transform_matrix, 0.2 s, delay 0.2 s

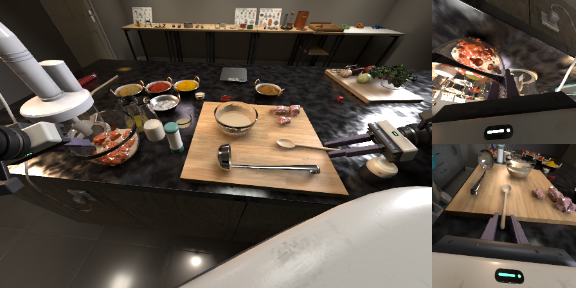R 296 -519 25, 46 74 -49, 85 -53 0, 32. L 592 247 64, 65 -18 -74, 0 97 -24, 11. Base. Head -22 47. Camera 144 -29 402, 63 -26 -73, -38 -93 0
right matrix: 0.262 0.847 0.463 0.296 0.415 -0.532 0.738 -0.519 0.871 -0.001 -0.491 0.025; gripper: 0.032
left matrix: -0.761 -0.001 0.649 0.592 -0.154 0.972 -0.179 0.247 -0.630 -0.236 -0.740 0.064; gripper: 0.011
base: 0.000 0.000 0.000
head: -0.384 0.821

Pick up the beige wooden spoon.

right matrix: 0.263 0.846 0.464 0.296 0.415 -0.533 0.737 -0.519 0.871 -0.001 -0.491 0.024; gripper: 0.000
left matrix: -0.754 0.000 0.657 0.592 -0.163 0.969 -0.188 0.246 -0.636 -0.249 -0.731 0.064; gripper: 0.000
